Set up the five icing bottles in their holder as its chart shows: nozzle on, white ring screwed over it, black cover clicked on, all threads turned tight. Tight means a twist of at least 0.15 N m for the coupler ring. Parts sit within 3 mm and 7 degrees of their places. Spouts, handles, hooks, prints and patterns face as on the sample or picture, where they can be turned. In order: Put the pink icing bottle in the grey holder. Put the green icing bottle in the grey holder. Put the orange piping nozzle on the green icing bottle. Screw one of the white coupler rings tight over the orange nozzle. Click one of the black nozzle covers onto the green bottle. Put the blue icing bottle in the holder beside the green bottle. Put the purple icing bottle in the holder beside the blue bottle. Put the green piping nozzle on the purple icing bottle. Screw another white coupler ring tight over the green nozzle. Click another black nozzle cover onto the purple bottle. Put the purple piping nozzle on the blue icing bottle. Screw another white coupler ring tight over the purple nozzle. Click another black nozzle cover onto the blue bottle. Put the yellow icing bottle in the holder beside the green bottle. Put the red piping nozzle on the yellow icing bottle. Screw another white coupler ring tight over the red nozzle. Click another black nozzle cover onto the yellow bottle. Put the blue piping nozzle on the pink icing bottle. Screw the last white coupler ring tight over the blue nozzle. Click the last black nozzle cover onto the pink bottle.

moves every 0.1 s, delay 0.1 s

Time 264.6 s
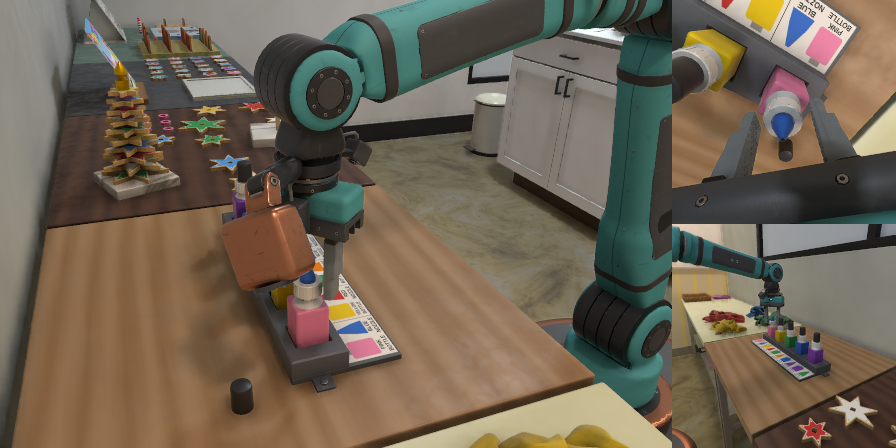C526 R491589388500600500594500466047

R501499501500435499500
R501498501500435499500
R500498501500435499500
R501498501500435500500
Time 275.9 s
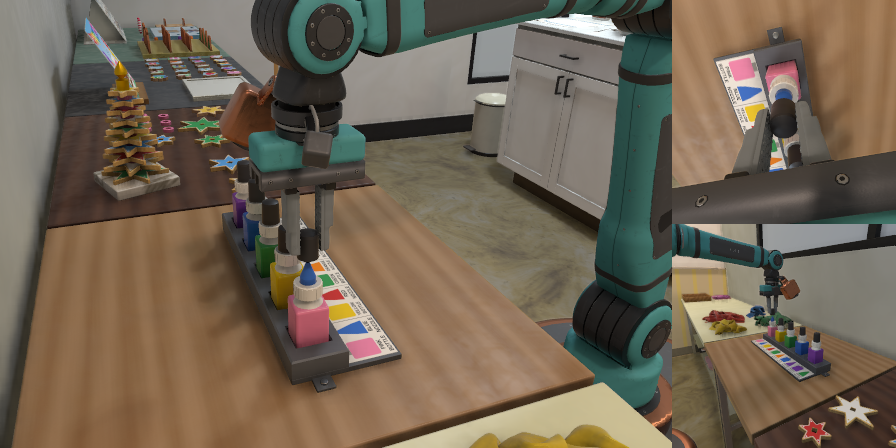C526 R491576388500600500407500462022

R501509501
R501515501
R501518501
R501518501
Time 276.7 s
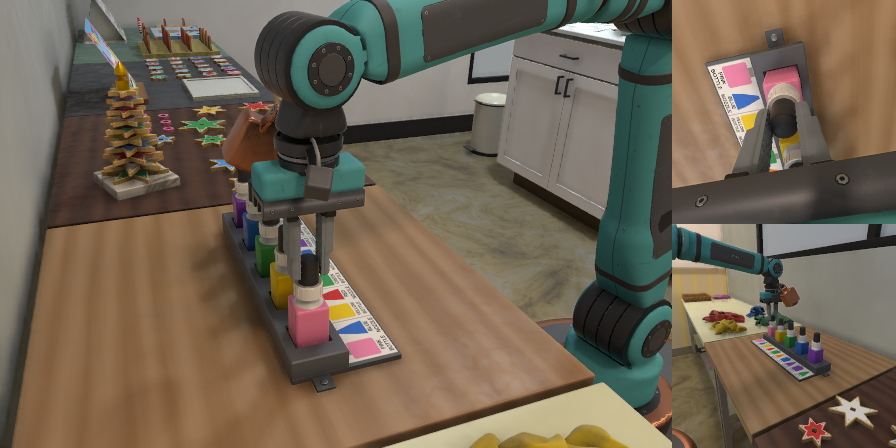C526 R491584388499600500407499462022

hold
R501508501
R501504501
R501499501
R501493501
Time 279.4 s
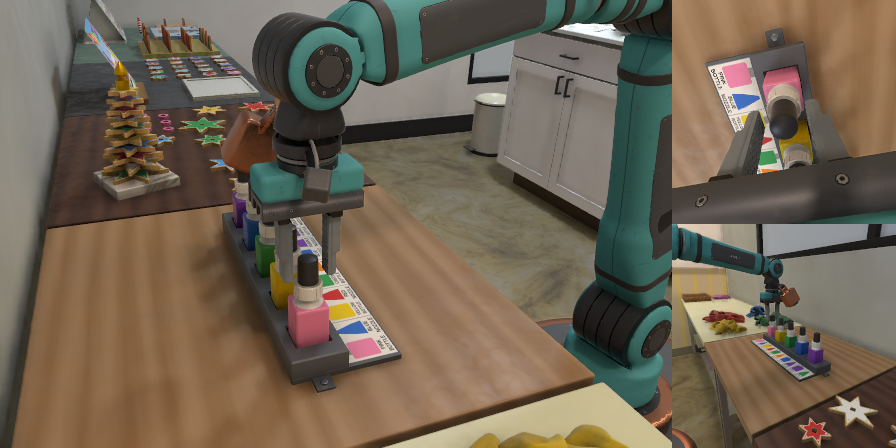C526 R491584388500600500407500462039

R501473501
R501463502
R501456501
R501457501
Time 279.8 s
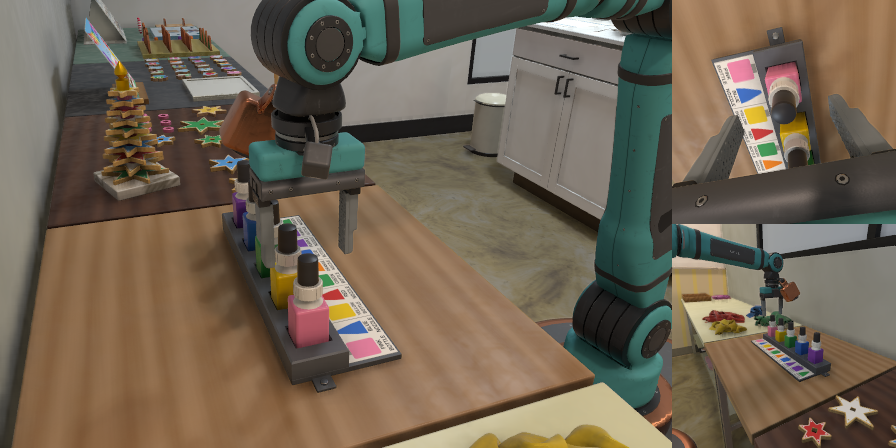C526 R491576388500600500407500462079

R501465501
R501474501
R501485501
hold
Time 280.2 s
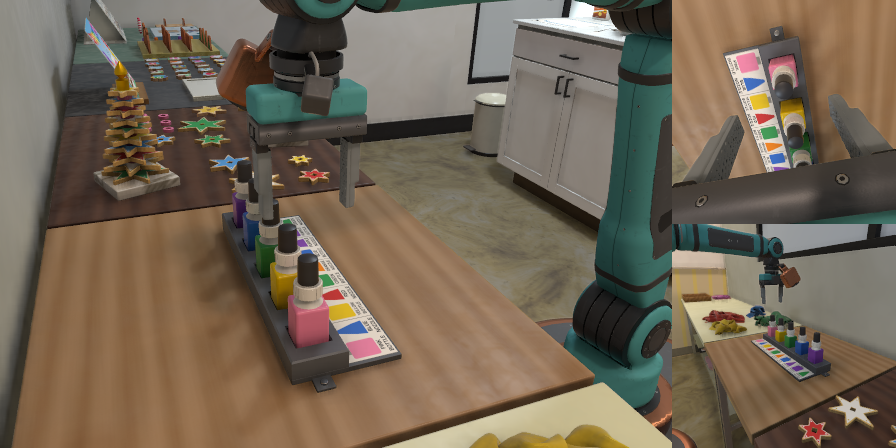C526 R491563388500600500407500462079

hold
hold
hold
hold
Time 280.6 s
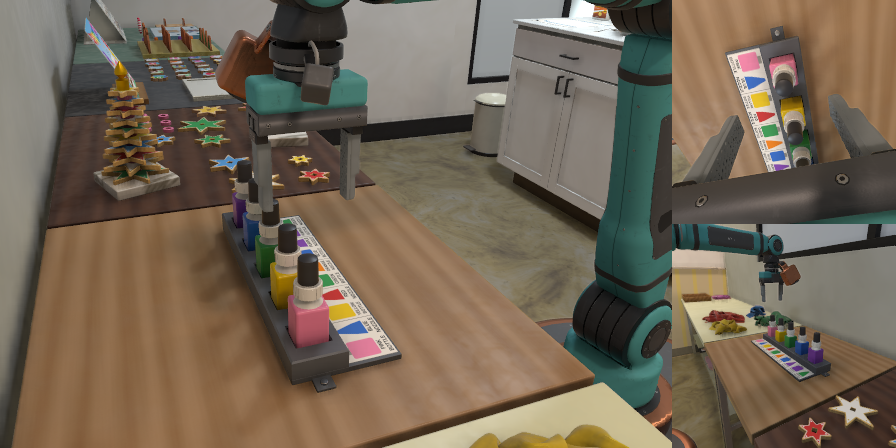C526 R491562388500600500407500462079

hold
hold
hold
hold
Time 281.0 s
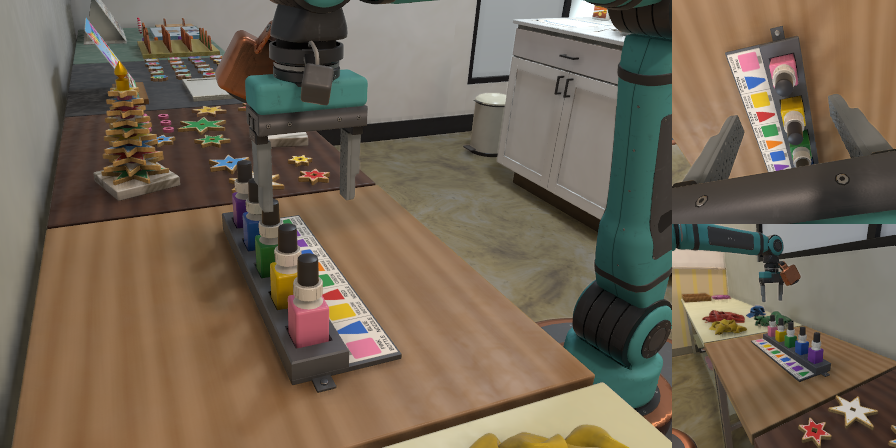C526 R491562388500600500407500462079

hold
hold
hold
hold
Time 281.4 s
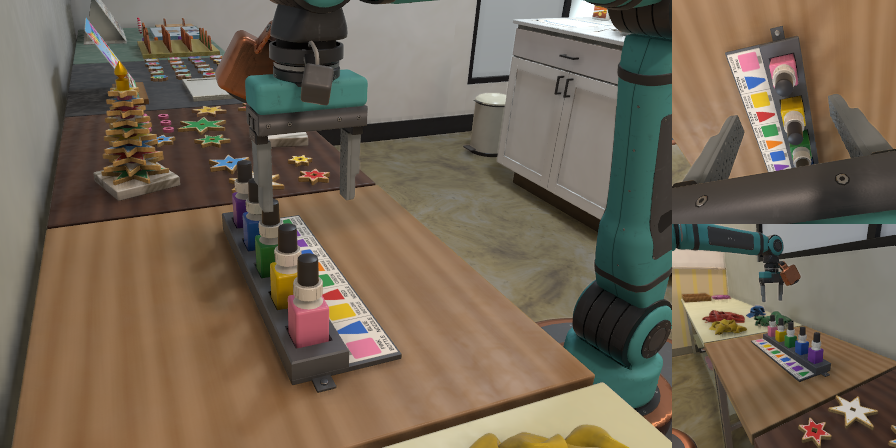C526 R491562388500600500407500462079

done
